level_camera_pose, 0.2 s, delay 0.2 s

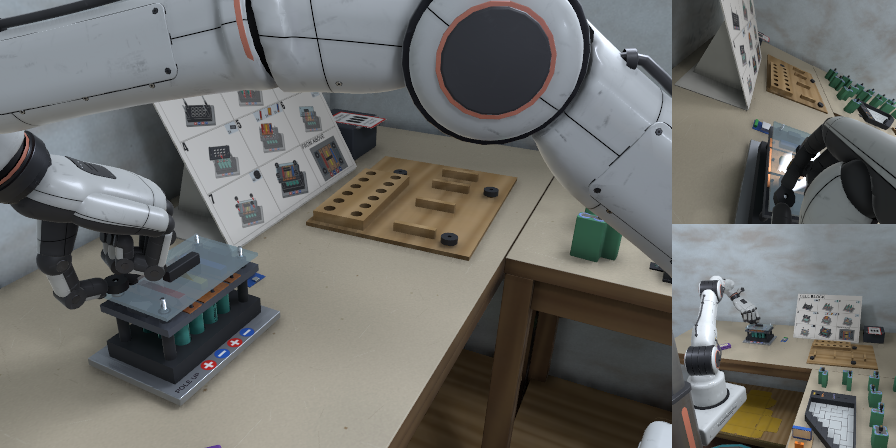R -238 372 592, -5 99 11, 74 -4 67, 9, tips 23 44 154, 25 85 157, 9 64 89, -15 61 79, -31 59 72. Base. Camera 469, 0 44 90, 100 0 0
R441593398495599511574496567009t500500500i500500500m500500500r500500500l500500500 B500500500

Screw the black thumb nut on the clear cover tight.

R440593398495599511574496567011t500498500i500502500r501500500l499500500
